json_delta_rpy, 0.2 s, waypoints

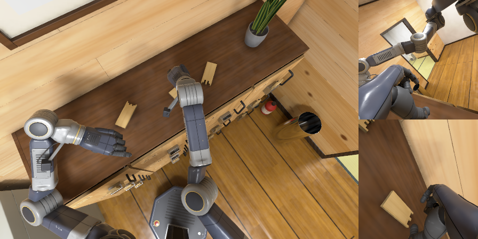R 690 144 1335, 37 -27 -89, 59 80 0, 34, tips 15 13 109, 15 80 110, 6 44 74, -10 40 66, -22 39 59. L 363 297 1380, -1 -35 -94, 3 93 -35, 38, tips 15 -11 124, 15 -83 125, 6 -43 74, -10 -40 66, -22 -39 59. Camera 326 88 2035, 28 5 -96, 21 -98 1

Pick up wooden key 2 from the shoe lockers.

{"right": {"position": {"x": 3.0, "y": 3.9, "z": -13.8}, "rotation": {"roll": -0.5, "pitch": 0.0, "yaw": 1.5}, "thumb": {"thumb_x": -0.1, "thumb_y": 0.3, "thumb_z": -0.1}, "index": {"index_x": -0.1, "index_y": 0.1, "index_z": 0.0}, "middle": {"middle_x": 0.0, "middle_y": 0.0, "middle_z": 0.1}, "ring": {"ring_x": 0.0, "ring_y": 0.0, "ring_z": 0.7}, "little": {"little_x": 0.6, "little_y": 0.1, "little_z": -0.8}}, "left": {"position": {"x": 2.5, "y": -6.9, "z": 8.2}, "rotation": {"roll": -0.2, "pitch": -4.1, "yaw": -1.0}, "thumb": {"thumb_x": 0.0, "thumb_y": 0.1, "thumb_z": 0.0}, "index": {"index_x": -0.1, "index_y": -0.2, "index_z": 0.0}, "middle": {"middle_x": 0.0, "middle_y": -0.1, "middle_z": -0.4}, "little": {"little_x": 0.3, "little_y": 0.0, "little_z": 0.1}}}
